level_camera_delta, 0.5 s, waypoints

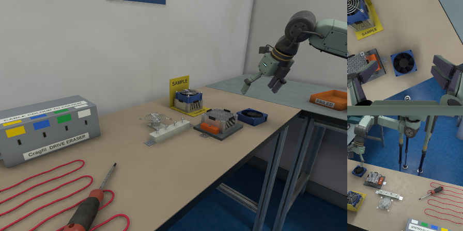R 309 211 720, -16 88 44, 94 0 35, 120. Base. Camera 1128, 0 40 92, 100 -1 0

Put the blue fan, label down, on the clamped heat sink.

R500547494503468501501 B500500500
